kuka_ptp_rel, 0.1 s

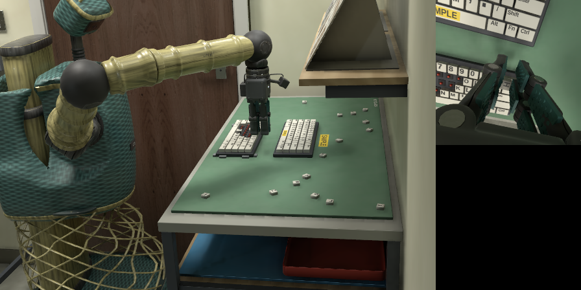R joints 142 53 52 104 -61 -90 48, 680 -330 86, 0 0 -100, -13 -99 0, 16. Torso joints 359. Base. Camera 805 -1936 600, -14 93 -33, 99 13 -7

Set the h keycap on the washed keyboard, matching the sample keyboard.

PTP_REL {A1 -0.85, A2 -0.46, A3 1.87, A4 1.12, A5 -0.02, A6 0.06, A7 -7.98}
GRIP(9.8)
SET_torso({t1 -0.8})
